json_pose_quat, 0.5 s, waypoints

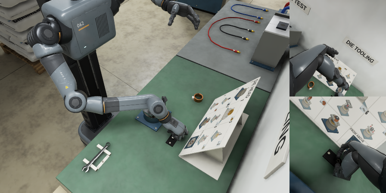R 639 -21 5, 1 0 -100, 98 21 1, 8, tips 17 29 107, 26 64 109, 6 44 75, -13 40 67. L 467 228 445, 61 -75 -27, -78 -62 -3, 96, tips 17 13 122, 29 -106 123, 6 -107 125, -18 -107 121. Base. Camera 871 -518 918, -43 49 -76, 78 63 -3
{"right": {"position": [0.639, -0.021, 0.005], "rotation": [0.005, 0.628, 0.779, 0.003], "gripper": 0.008, "thumb": [0.017, 0.029, 0.107], "index": [0.026, 0.064, 0.109], "middle": [0.006, 0.044, 0.075], "ring": [-0.013, 0.040, 0.067]}, "left": {"position": [0.467, 0.228, 0.445], "rotation": [0.251, 0.712, -0.355, 0.551], "gripper": 0.096, "thumb": [0.017, 0.013, 0.122], "index": [0.029, -0.106, 0.123], "middle": [0.006, -0.107, 0.125], "ring": [-0.018, -0.107, 0.121]}, "base": [0.000, 0.000, 0.000]}

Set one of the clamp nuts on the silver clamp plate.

{"right": {"position": [0.641, -0.023, 0.003], "rotation": [0.005, 0.628, 0.778, 0.002], "gripper": 0.000, "thumb": [0.017, 0.033, 0.108], "index": [0.025, 0.056, 0.109]}, "left": {"position": [0.468, 0.228, 0.445]}}
